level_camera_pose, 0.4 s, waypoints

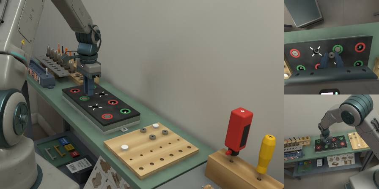R -177 469 1025, 0 100 0, -60 0 80, 21. Base. Camera 552, 3 42 91, 100 -6 0
R456617506500600500440500580021 B500500500

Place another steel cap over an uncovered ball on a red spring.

R441618523500600500440500580012
